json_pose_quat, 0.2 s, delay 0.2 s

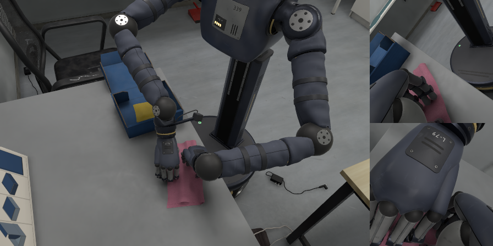R 521 154 816, -3 4 -100, 66 75 1, 28, tips 15 22 124, 21 65 126, 4 65 125, -12 66 122, -28 68 109. L 457 201 815, 5 -7 -100, 66 75 -2, 30, tips 15 -23 124, 21 -69 125, 4 -68 125, -13 -65 122, -28 -68 109. Base. Camera 861 469 1633, -49 -41 -77, -69 72 6
{"right": {"position": [0.521, 0.154, 0.816], "rotation": [0.022, -0.351, -0.936, -0.015], "gripper": 0.028, "thumb": [0.015, 0.022, 0.124], "index": [0.021, 0.065, 0.126], "middle": [0.004, 0.065, 0.125], "ring": [-0.012, 0.066, 0.122], "little": [-0.028, 0.068, 0.109]}, "left": {"position": [0.457, 0.201, 0.815], "rotation": [0.037, 0.350, 0.936, -0.022], "gripper": 0.030, "thumb": [0.015, -0.023, 0.124], "index": [0.021, -0.069, 0.125], "middle": [0.004, -0.068, 0.125], "ring": [-0.013, -0.065, 0.122], "little": [-0.028, -0.068, 0.109]}, "base": [0.000, 0.000, 0.000]}

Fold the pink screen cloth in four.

{"right": {"position": [0.522, 0.153, 0.810], "rotation": [0.023, -0.352, -0.936, -0.015], "gripper": 0.014, "thumb": [0.015, 0.030, 0.125], "index": [0.021, 0.056, 0.126], "middle": [0.004, 0.060, 0.125], "ring": [-0.012, 0.058, 0.122], "little": [-0.028, 0.060, 0.109]}, "left": {"position": [0.457, 0.202, 0.811], "rotation": [0.036, 0.350, 0.936, -0.021], "gripper": 0.019, "thumb": [0.015, -0.029, 0.124], "index": [0.021, -0.064, 0.125], "middle": [0.004, -0.061, 0.125], "ring": [-0.013, -0.055, 0.122], "little": [-0.028, -0.060, 0.109]}}
